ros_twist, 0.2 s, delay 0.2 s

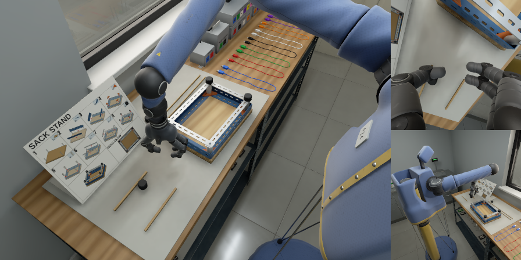R 702 -84 120, -2 -4 -100, -98 -21 3, 40, tips 0 -32 158, 15 30 160, -15 31 160. Base. Camera 369 443 987, 24 -59 -77, -94 -35 -2

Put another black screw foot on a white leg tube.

twist: {linear: {x: 0.087, y: 0.167, z: -0.009}, angular: {x: 0.00, y: 0.08, z: 1.50}}
gripper: {position: 0.040}
thumb: {thumb_x: 0.000, thumb_y: 0.000, thumb_z: 0.000}
index: {index_x: 0.000, index_y: 0.000, index_z: 0.000}
middle: {middle_x: 0.000, middle_y: 0.000, middle_z: 0.000}
cmd_vel: {linear: {x: 0.000, y: 0.000}, angular: {z: 0.00}}
